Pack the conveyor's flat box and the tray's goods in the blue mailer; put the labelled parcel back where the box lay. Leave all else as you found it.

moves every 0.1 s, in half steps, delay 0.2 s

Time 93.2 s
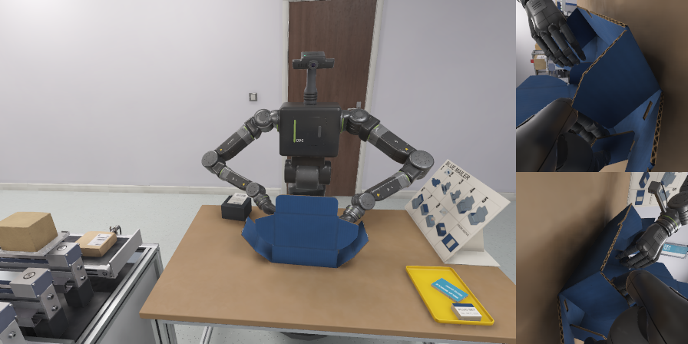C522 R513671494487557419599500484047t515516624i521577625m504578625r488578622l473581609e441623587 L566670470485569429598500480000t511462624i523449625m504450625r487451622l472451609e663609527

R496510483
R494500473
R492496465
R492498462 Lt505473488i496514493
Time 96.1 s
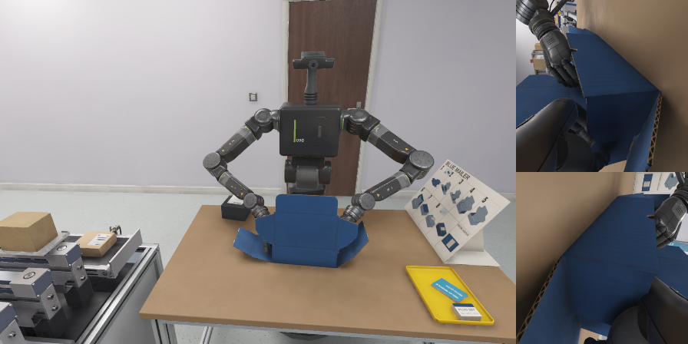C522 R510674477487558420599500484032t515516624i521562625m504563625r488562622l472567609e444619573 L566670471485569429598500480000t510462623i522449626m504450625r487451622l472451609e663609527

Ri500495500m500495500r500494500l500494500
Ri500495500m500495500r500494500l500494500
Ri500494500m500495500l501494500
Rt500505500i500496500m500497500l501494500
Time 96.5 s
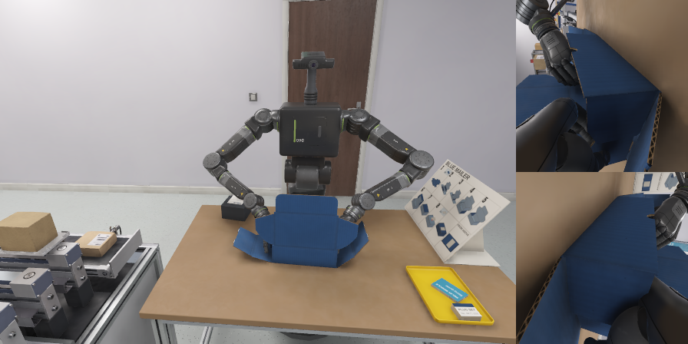C522 R510674477487558420599500484025t515516624i521555626m504555625r488553622l472558609e444620573 L566670471485569429598500480000t510462623i522449626m504450625r487451622l472451609e663609527

Rt500511499i500498498m500500499r500498499l500495500
Rt501520497i499494497m500498498
Rt502526493i499491495m500496497r500499500
Rt502523492i499490495m500495497
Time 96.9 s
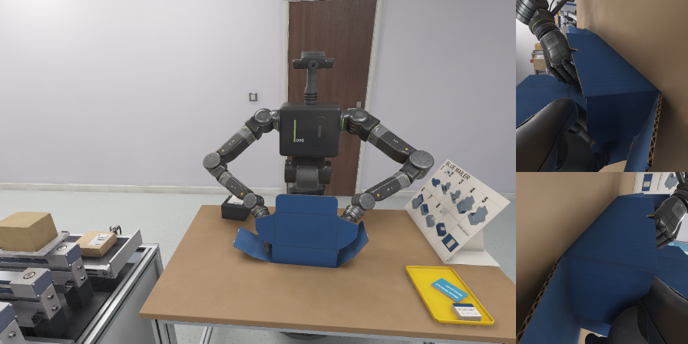C522 R510674477487558420599500484009t515527623i521550624m504553624r488550621l472552610e444619573 L566670471485569429598500480000t510462623i522449626m504450625r487451622l472451609e663609527

Rt502519494i499490496m500492498r500499500l500499500
Ri499485495r500497500l500497500
Ri500484494m501493498
Rt502520493i500483492m501492497
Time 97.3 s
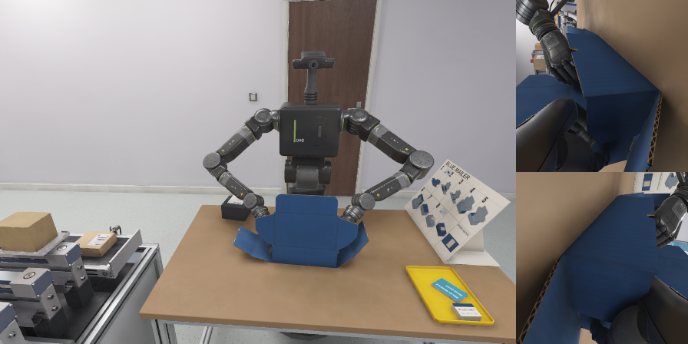C522 R511674477487559420599500484000t516535622i519548624m503548624r488549622l472550610e444619573 L566670471485569429598501480000t510462623i522449626m504450625r487451622l472451609e663609527

Rt502522492
Ri498485493m501494498 Lm501509495r500502499
hold
hold
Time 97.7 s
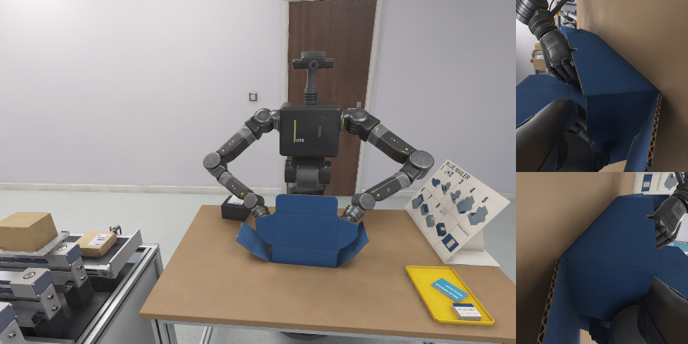C522 R511674477487558420599500484000t516534623i521546624m503546624r487547622l472549610e444620573 L566670471485569429598500480000t510462623i522449626m503450625r487451622l472451609e663609527

hold
L501506497t505480493i498511496m502506497r501501500
L499500498500500500500t501493498i499504499m501502499r500501500
Rm501494496 Lt500501500i500500499m499500500r500499500l500499500
L499500498t500501500i500499500m499499500l500498500
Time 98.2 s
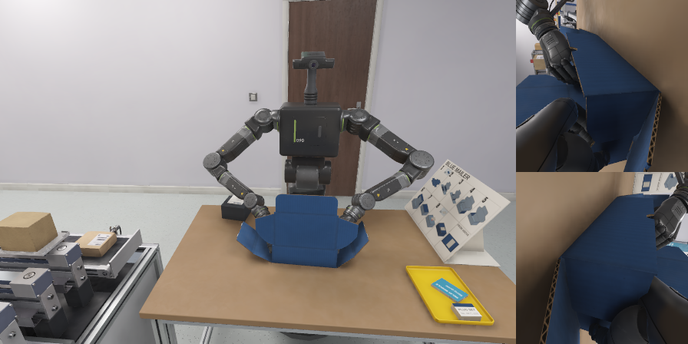C522 R511674477487558420599500484000t516533623i521545624m504546624r487547622l472549610e444620573 L566670471485569429598500480000t510462623i522449626m503450625r487450622l472451609e663609527

L500496500t500501500i501496501m499498500r500498500l500497500
L501486502t500502500i500498500m500498500r500497500l500497500
L502456511t501505499i500491500m500493499r500493500l500493500
L503428519502500499500t503510500i500488500m501487500r500484501l500486500
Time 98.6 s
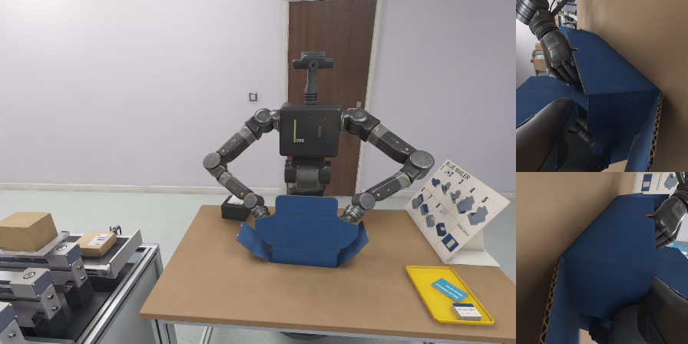C522 R511674477487558420599500484000t516533623i521545624m503546624r487547622l472549610e444620573 L566670471485569429598501480003t509465624i522445627m502447626r487448622l472449609e663608527

L509416525506496501500t504514500i499485499m501488499r500482500l500482500
L518420524509494504500t504516501i499485499m501488500r501482499l500480500
Rt502523491m502493496 L533434519517488508500t503517500i499484499m501483500r501489499l500485501
L546452513523482514500i500488500m500485501r500489500l501487500
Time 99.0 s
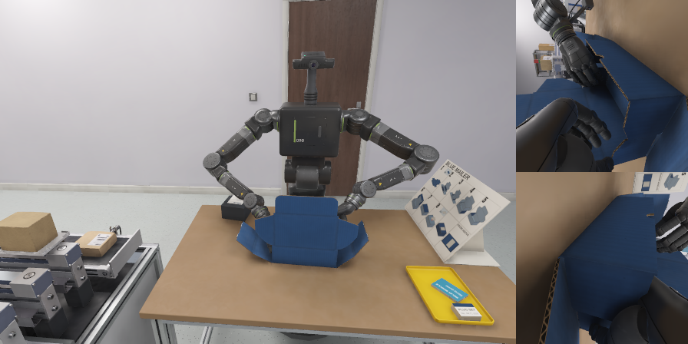C522 R511673477487558419599500484000t516533623i521545624m503546624r487547622l472549610e444620573 L568654475486571431598502482029t513477624i522432626m503435625r487431622l472432609e670599528

L551462510527478516500t501505500i500493500m500489500r500492500l501492500
L552466507527478516500
L554472503527480516500l500498500
L556480502526480514500
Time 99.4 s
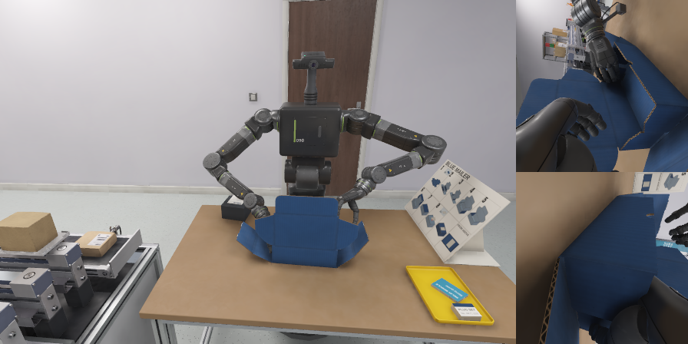C522 R511673477487558419599500484000t516533623i521545624m506546624r487547622l472549610e444620573 L577645479487579440599512494057t515490624i521418625m504418625r487418622l473416609e677593533

L562488501526480514500
L565498499525480517500
L575508495527478516500
L576520492526478514500
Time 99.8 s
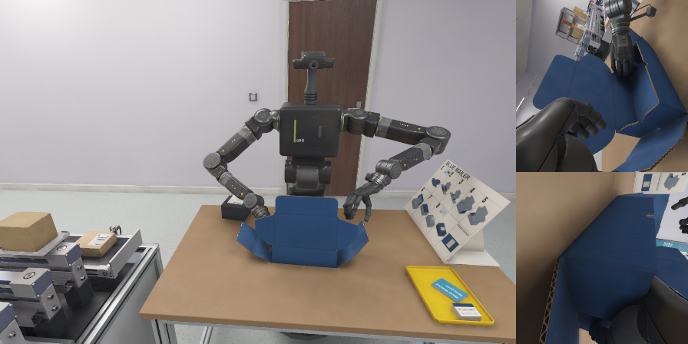C522 R511673477487558419599500484000t516533623i521545624m506546624r487547622l472549610e444620573 L592641480484588456596525515058t515490624i521417625m504416625r487416622l472414609e687584545

L563534491522482512500
L546550490516488511500
L522562490509494506500
L500562493
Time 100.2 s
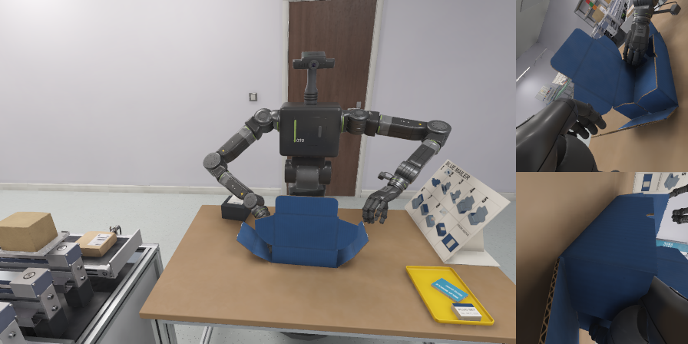C522 R511673477487558419599500484000t516533623i521545624m506546624r487547622l472549610e444620573 L607647479480593469589530534058t515490624i521417625m504416625r487416622l472414609e690583552

L494538494
L496512498
hold
hold
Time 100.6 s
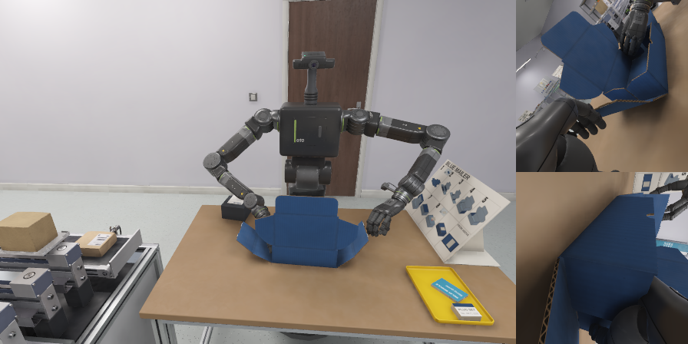C522 R511673477487558419599500484000t516533623i521545624m506546624r488547622l472549610e444620573 L608657478479593471588531536058t515490624i521417625m504416625r487416622l472414609e688587550

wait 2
L496498500
Rt503523491m499492495
L497498499
hold
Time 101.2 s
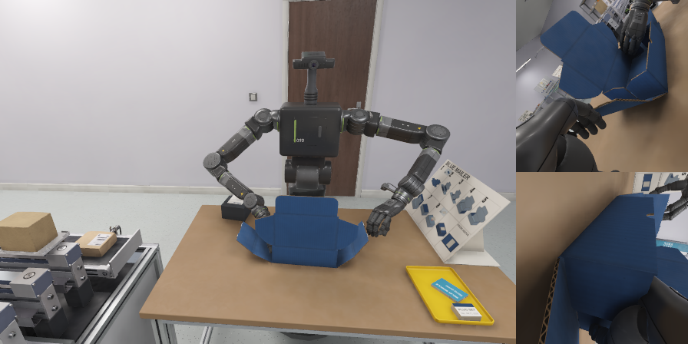C522 R511673477487558419599500484000t516533623i521545624m506546624r488547622l472549610e444620573 L608657478479593471588531536058t515490624i521417625m504416625r487416622l472414609e688587550

hold
L474488500497508502500
L452476502492518503500e490504480
L441474504489520502500
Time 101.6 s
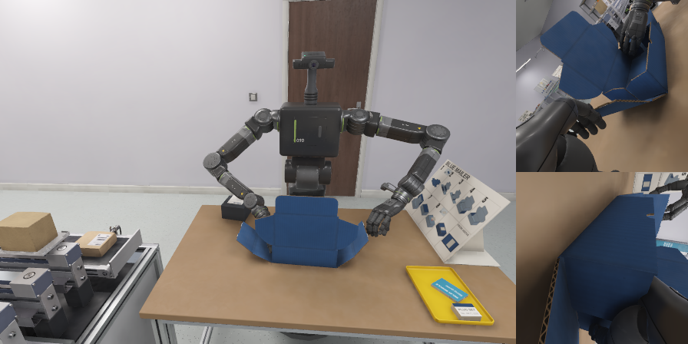C522 R511673477487558419599500484000t516533623i521545624m507546624r488547622l472549610e444620573 L608657478479593471588531535058t515490624i521417625m504416625r487416622l472414609e688587550

L440474503487518501500
L442476502485518502500
Rt504524491m498491495 L441478500485518502500
L440482498485518502500
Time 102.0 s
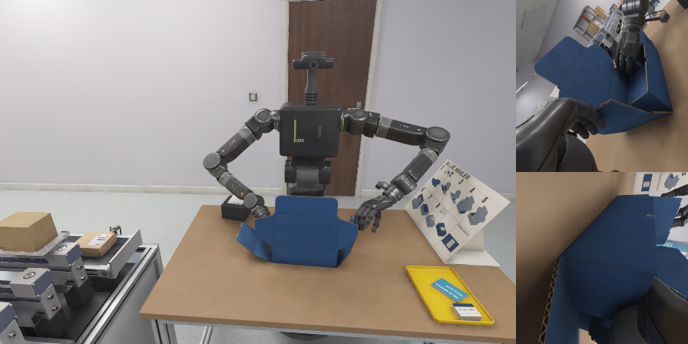C522 R511673477487558419599500484000t516533623i521545624m507546624r488547622l472549610e444620573 L593650479471589465592536517058t515490624i521417625m504416625r487416622l472414609e685589544

L438484496484516501500
Ri498487493m501493495 L438492496483516496500
L436500496484516494500e464498452
L437512495482514490500e458492446
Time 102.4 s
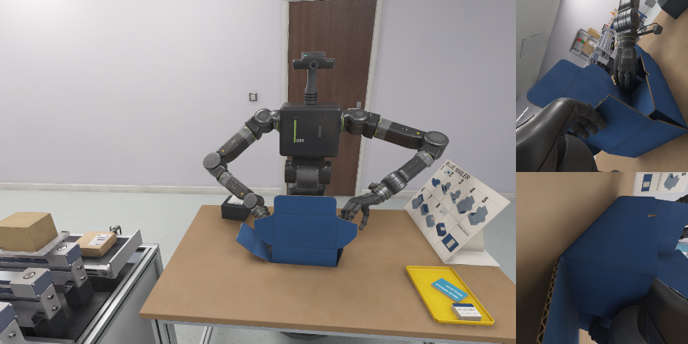C522 R511673477487558419599500484000t516533623i521545624m503545624r488547622l472549610e444620573 L580647479467585459593537500058t515490624i521417625m504417625r487416622l472414609e680592537

Rm502493496 L442522492480514487500
L448534493479514482500
L457544492475512480500
L471552488473512479500i500497500
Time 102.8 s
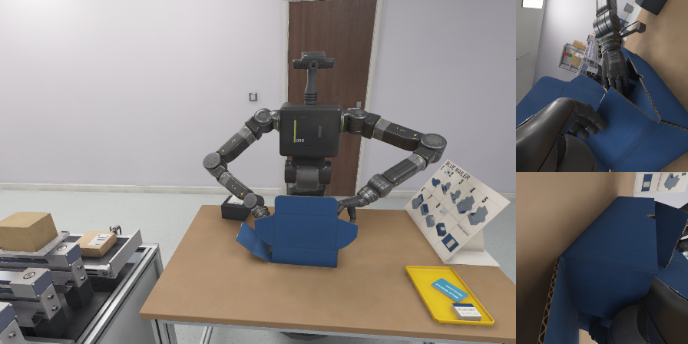C522 R511673477487558419599500484000t516534623i521546624m503546624r488547622l472549610e444620573 L568652477470581450595526485057t515490624i521419625m504417625r487416622l472414609e671592527

L484556486475510480500i500497500
L494536490485506488500i500497500
hold
hold
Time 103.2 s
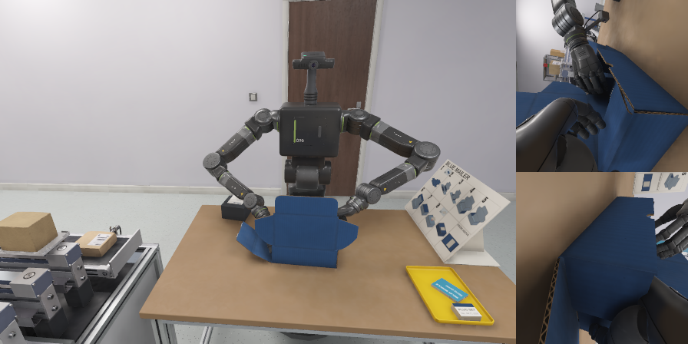C522 R511673477487558420599500484000t516534623i521546624m503546624r488547622l472549610e444620573 L564662475475576440596511475059t515490624i521415625m504417625r487416622l472414609e665599524

Li500501500
Lt500499500i501500500
L498512497503494493500t500494500i501505500m500505500r500505500l500504500
Rt503523491i498486493m502492495 L500528493509484487500i501506500
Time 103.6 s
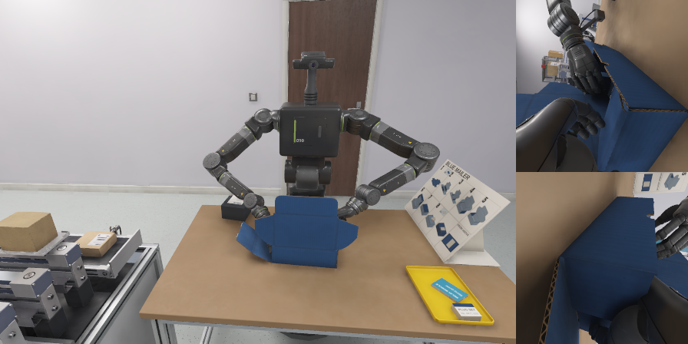C522 R511673477487558420599500484000t516534623i521546624m503546624r488547622l472549610e444620573 L564662475475576439596511475059t515490624i520414625m504416625r487416622l472414609e665599524

L504538491511484484500m500505500r500505500l500504500
L506542491511492484500t500496500i500501500m500505500r500505500l500504500
L506540494509498485500i500499500m500505500r500505500
Rm498491495 L507538496510500486500t500497500m500505500r500505500l500504500
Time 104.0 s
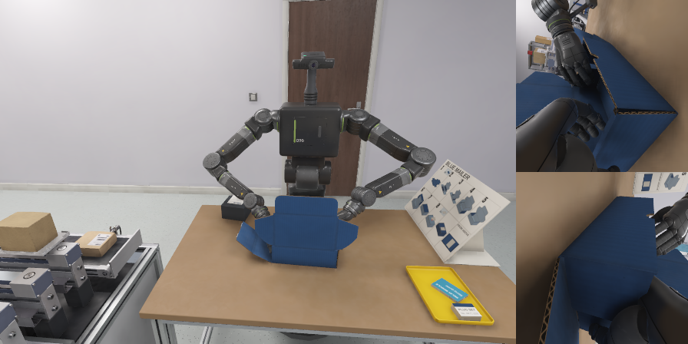C522 R510673477487558419599500484000t516534623i521546624m507546624r488547622l472549610e444620573 L565669473489582444599502484048t515484624i521419625m504423625r488423622l472420610e661605523

L505530497512500490500t500497500m501500500r500505500l500504500
L504518495511500491500t500496500r500505500l500504500
L501508497506500494500m500499500r500505500l500504500
L501502497t500497500r500501500l500504500
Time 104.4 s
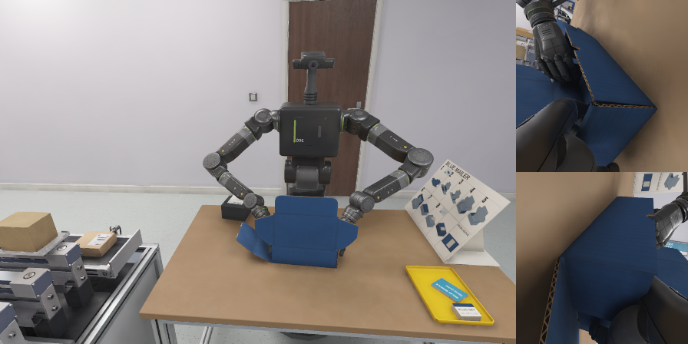C522 R511674477487558420599500484000t516534623i521546624m503546624r488547622l472549610e444620573 L566676473495586450599496484045t515480624i521418625m504424625r488428622l472424609e658604521

Lt500497500r500499500l500504500
L502498499t500497500l500504500
Rt504523491r500501500 L502498499t500497500l500505500
Rm502491494r500499500 Lt500497500l500505500
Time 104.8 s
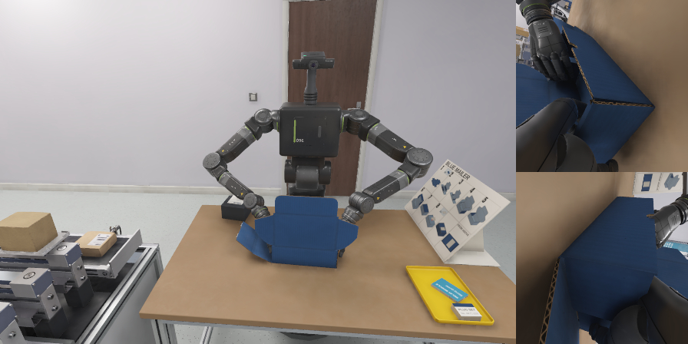C522 R511674477487558420599500484000t516534623i521546624m503546624r488547622l472549610e444620573 L567676473497587451599495484041t515477624i521418625m504423625r487429622l472429610e657604520

L502498499t499497500l500506500
Lt499497500l500506500
Lt500497500m500501500l500506500
Rr501497498 L502498499t500497500l500501500
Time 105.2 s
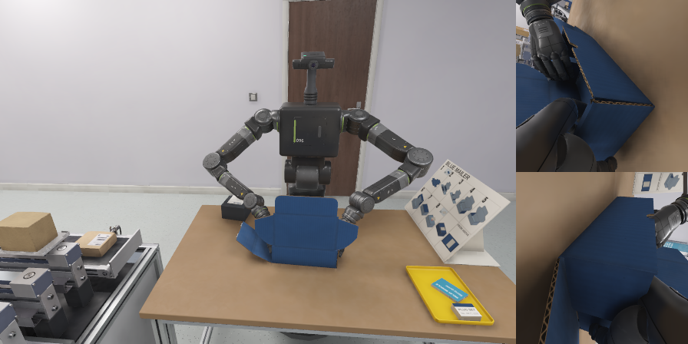C522 R510673477487558420599500484000t516534623i521546624m504546624r487547622l472549610e444620573 L567676473497587451599495484037t515472624i521418625m504423625r487428622l472437610e657603520

L502496499t500497500l501500499
Lt500497500
L502498499t500497500
L503498498t500497500
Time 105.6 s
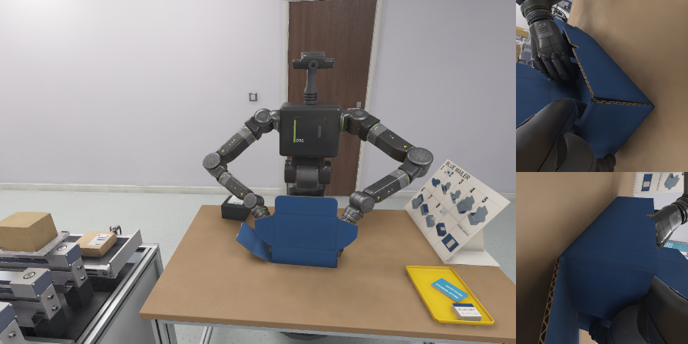C522 R510673477487558419599500484000t516533623i521546624m504546624r488546621l472549610e444620573 L567676473497587451598495484033t515468624i521418625m504422626r487428622l473437609e658603520

Lt500497500
L502498499t500497500
L502498499t500497500l500501500
Ri498485493m501490494r500499499 Lt500495498i500504500m500503499r500498500l500488500
L502498499t501485494i500510500m500506499
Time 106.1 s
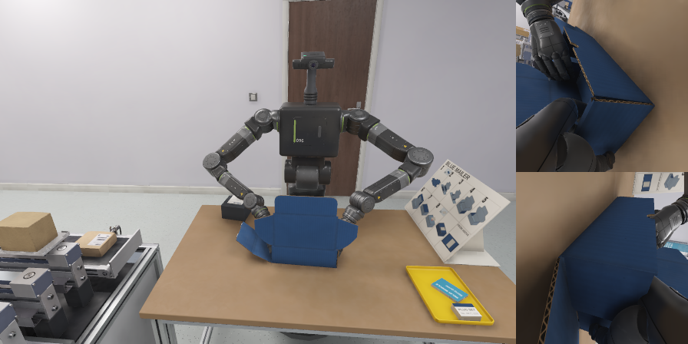C522 R510673477487558419599500484000t516533623i521546624m504546624r488546621l472549610e444620573 L567675473497587451598495484031t515466624i521418625m504422626r487428622l473436609e658603520

Lt503475489i499515499m501509498r500500499
Lt503476489i499515498m501509498l500497500
Rr500500501 Lt503476489i499515497m500510497r500504499l500501500
Lm500510497
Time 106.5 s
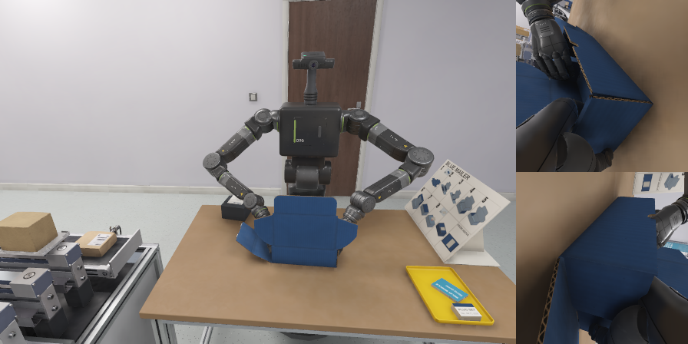C522 R511673477487558419599500484000t516533623i521545624m504545624r488546621l472549610e444620573 L568675472497587451599495484023t515461623i521422625m504424625r487427621l473425609e658603520

Rt504523491r501497499 Lt503476489
Li500512498m500508498r500503500l500502500
L496498500501500497500
L498496501500500496500i500510498m500507498r501503500
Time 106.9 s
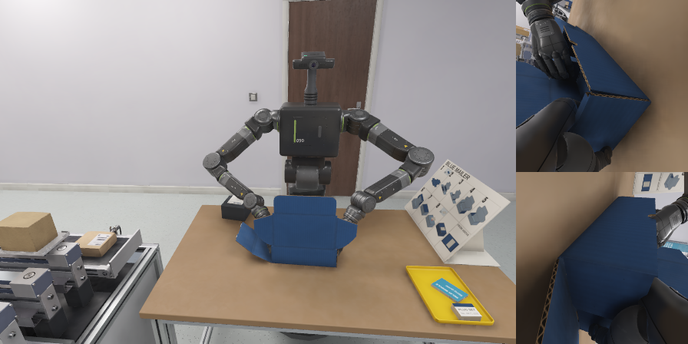C522 R510673476487558419599500484000t516533623i521545624m504545624r488545621l472549610e444619573 L568675472497587451599495484015t515457622i521427624m504428624r487430621l473426609e658603520

Rr500500499 L498496501500500496500r501504499l500502500
L500498500i500509498m501507499
L503498501t503481491
L503498501l500501500
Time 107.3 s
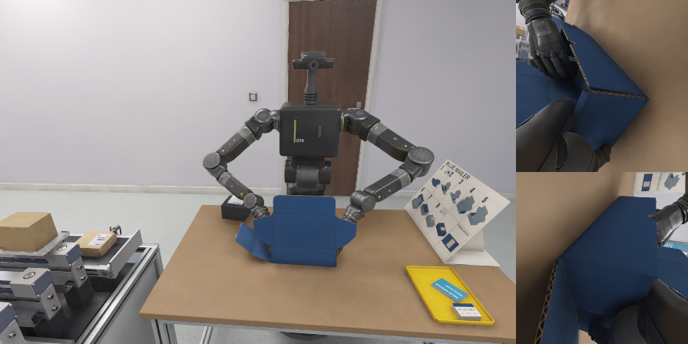C522 R510674476487558419599500484000t516533623i521545624m504545623r488545621l472549610e444619573 L569675472499587451598492484010t515455621i521430624m504431624r488432621l473428609e658602520

Rt503524490r500501500 L503498501t502487495i499506499
L504500500t501491497i499504500m500504499
Rr500499499 L504498500500500500500t501490496m500505499l500501500
L504498500t502487494i500507498m500506498
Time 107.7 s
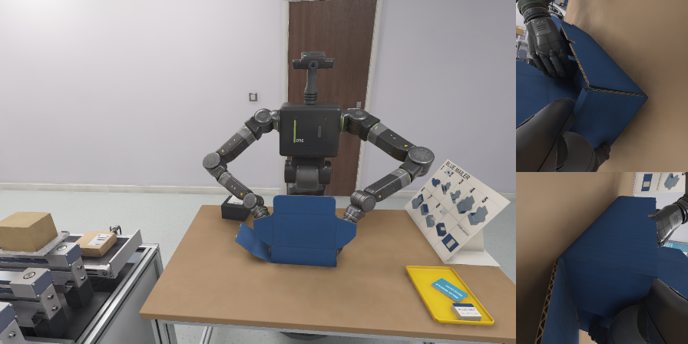C522 R510674476487558419599500484000t516533623i521545624m504545624r488546621l472549610e444619573 L569675472499587451598491484007t516453621i521431624m504432624r488432621l473429609e658602520

Lt502484493i500509498m500507498r500504499l500501500
Rr500500501 Lt503483491i500510497l500501500
Lt502484492m500507498r500502500
Lt502483491i499510497m500509497l500501500
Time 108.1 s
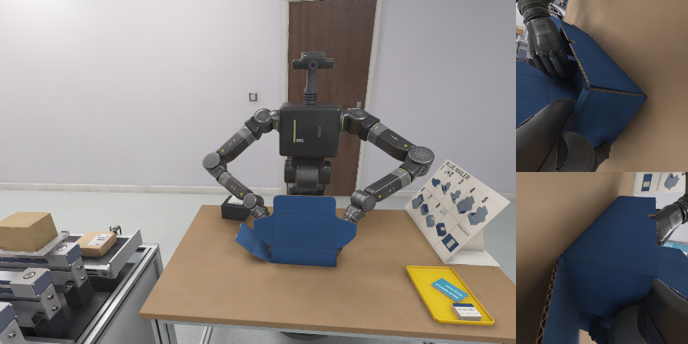C522 R510674476487558420599500484000t516533623i521545624m504545624r488546620l472549610e444619573 L570675472500587451598491484005t516452621i521432624m504432624r488433621l473430609e658602520

Rt504524491r500498499 Lt502484492
L501504502495500503500t501489495i500507498m500507498
L499510503488502510500t501492497i500505499m500506499
L499512503484502515500t501494498i500503500m500505499
L499514503484500515500t500494498i500501500m500503499r500501500
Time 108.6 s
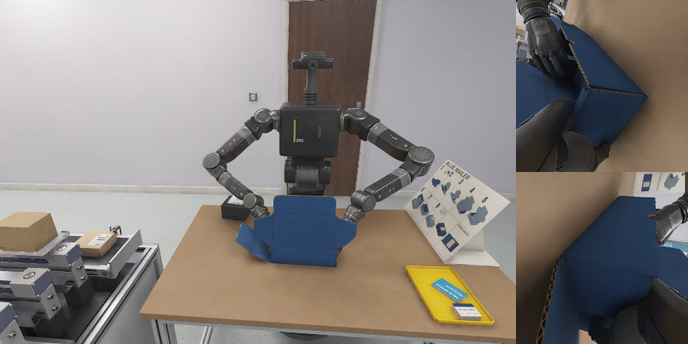C522 R510674476487558420599500484000t516533623i521545624m504545624r488546621l472549610e444619573 L570676472498586449598492484005t516452622i521432624m504433624r488433621l473431609e660604522

L501520502484500515500t499494497
L503526505484502512500t500490496m500500499
L506530506487504509500i500499500
L508530505t499489495m500499500
